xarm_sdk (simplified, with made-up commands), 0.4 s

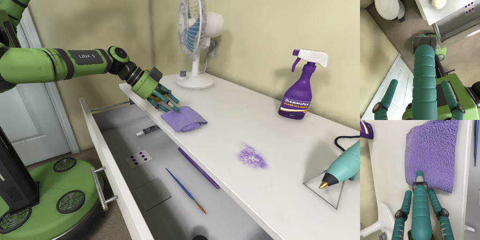R 529 -503 237, 63 -39 -67, -76 -47 -45, 44. L 452 -30 561, 0 0 -100, 0 -100 0, 102. Camera 240 -963 515, 49 70 -52, 83 -56 3
right.set_servo_cartesian([529.3, -503.4, 237.0, -146.1, -36.3, -80.1])
right.set_gripper_position(363)
left.set_servo_cartesian([451.6, -30.4, 561.3, 179.9, -0.1, 0.1])
left.set_gripper_position(850)

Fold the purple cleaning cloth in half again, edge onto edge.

right.set_servo_cartesian([529.1, -498.5, 259.5, -146.1, -25.2, -79.8])
right.set_gripper_position(370)
left.set_servo_cartesian([451.6, -30.3, 561.3, 179.9, -0.1, 0.1])
